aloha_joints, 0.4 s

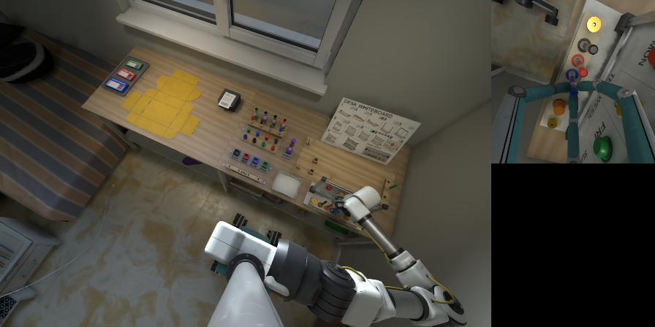R joints 28 70 -61 126 54 -76 65, 398 -334 123, 5 0 -100, 98 -17 5, 10, tips 0 -10 200, 10 6 201, -10 7 201. Torso joints 500. Base. Camera 25 13 1253, 33 16 -93, 42 -91 -1
[0.492, 1.220, -1.068, 2.194, 0.943, -1.318, 1.134, 0.06, 0.000, -0.010, 0.200, 0.010, 0.006, 0.201, -0.010, 0.007, 0.201, 0.500, 0.000, 0.000, 0.000]

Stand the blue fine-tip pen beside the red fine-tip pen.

[0.517, 1.253, -1.040, 2.254, 0.990, -1.360, 1.148, 0.11, 0.000, -0.016, 0.200, 0.015, 0.009, 0.201, -0.015, 0.009, 0.201, 0.500, 0.000, 0.000, 0.000]
